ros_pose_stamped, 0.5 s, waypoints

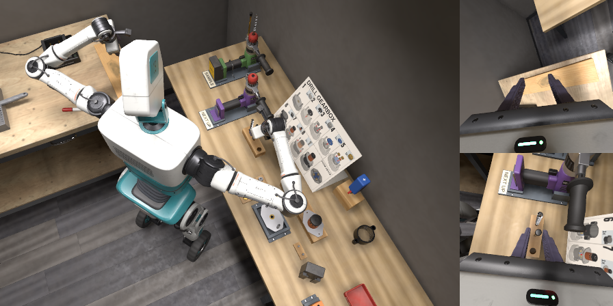R 406 -250 118, 24 37 -90, 84 -54 0, 32. L 371 461 249, 36 25 -90, -63 -64 -43, 62. Base. Camera -346 -517 1506, 39 20 -90, 53 -85 4
right_pose: {position: {x: 0.4062, y: -0.2496, z: 0.1181}, orientation: {x: -0.855, y: -0.466, z: -0.200, w: 0.109}}
right_gripper: {position: 0.0317}
left_pose: {position: {x: 0.3714, y: 0.4607, z: 0.2494}, orientation: {x: -0.898, y: 0.377, z: -0.124, w: 0.189}}
left_gripper: {position: 0.0623}
base: {forward: 0.0000, left: 0.0000, turn_left: 0.000}

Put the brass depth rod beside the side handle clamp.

right_pose: {position: {x: 0.4087, y: -0.2450, z: 0.1077}, orientation: {x: -0.855, y: -0.465, z: -0.201, w: 0.108}}
right_gripper: {position: 0.0000}
